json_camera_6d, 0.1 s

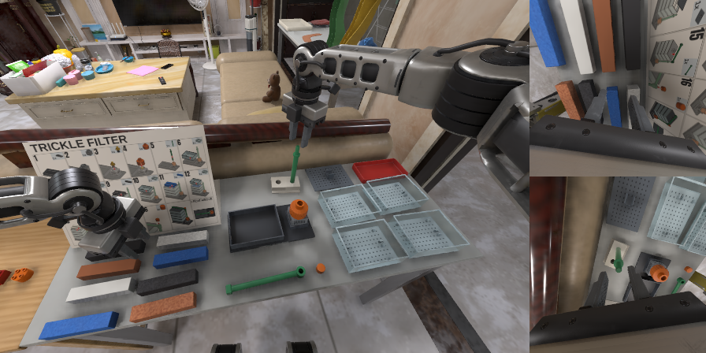R 98 -108 570, 0 68 74, 63 57 -52, 36. L -305 165 473, 0 67 74, 15 -73 66, 39. Base. Camera 1314, 0 -68 -74
{"right": {"position": [0.098, -0.108, 0.570], "rotation": [0.774, -0.466, 0.429, 0.633, 0.572, -0.522], "gripper": 0.036}, "left": {"position": [-0.305, 0.165, 0.473], "rotation": [-0.989, -0.110, 0.103, 0.150, -0.732, 0.665], "gripper": 0.039}, "base": [0.000, 0.000, 0.000]}

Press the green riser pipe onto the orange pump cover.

{"right": {"position": [0.098, -0.108, 0.569], "rotation": [0.774, -0.466, 0.429, 0.633, 0.571, -0.522], "gripper": 0.036}, "left": {"position": [-0.358, 0.181, 0.467], "rotation": [-1.000, -0.014, 0.015, 0.020, -0.740, 0.672], "gripper": 0.039}, "base": [0.000, 0.000, 0.000]}
